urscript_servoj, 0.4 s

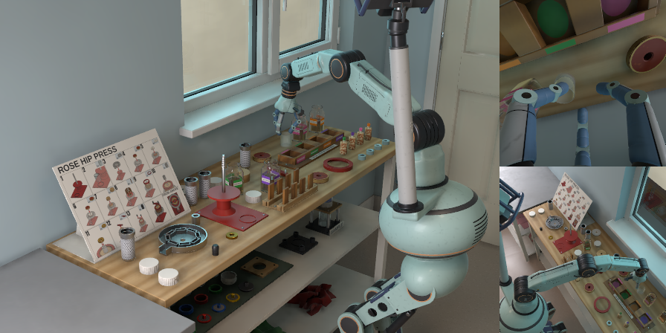R joints 21 55 49 8 59 -67, 646 -247 86, 16 0 -99, 73 67 11, 48, tips 0 -33 146, 27 16 146, -28 16 146. Torso joints 240. Base. Camera -822 1956 1041, 55 -74 -39, -80 -60 1
servoj([0.3752, 0.9620, 0.8560, 0.1340, 1.0264, -1.1673])
rq_move(168)
set_thumb([0.000, -0.033, 0.146])
set_index([0.027, 0.016, 0.146])
set_middle([-0.028, 0.016, 0.146])
set_torso([0.240])
set_base([0.000, 0.000, 0.0000])

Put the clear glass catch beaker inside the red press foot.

servoj([0.4333, 1.0375, 0.7300, 0.1704, 1.0522, -1.0653])
rq_move(156)
set_thumb([0.000, -0.036, 0.147])
set_index([0.031, 0.018, 0.147])
set_middle([-0.032, 0.018, 0.147])
